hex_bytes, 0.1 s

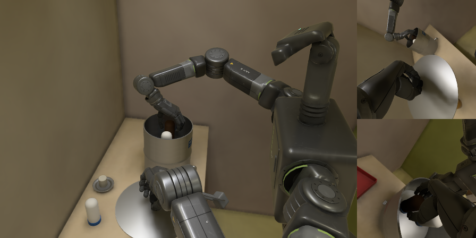R -8 644 956, 0 100 0, 100 0 1, 52, tips 17 13 125, 21 80 126, 3 80 126, -12 77 121, -27 79 110. L -33 547 473, -33 94 9, -2 9 -100, 18, tips 13 -32 124, 21 -64 125, 4 -66 125, -12 -60 122, -28 -63 110. Base. Camera 854, 2 54 84, 100 -4 0

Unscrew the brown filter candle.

803805802800805A9176D7FD80D800800800800800800800800800800800800800800800800800800800F6E800800800800800800800800800800800800800800800800800800
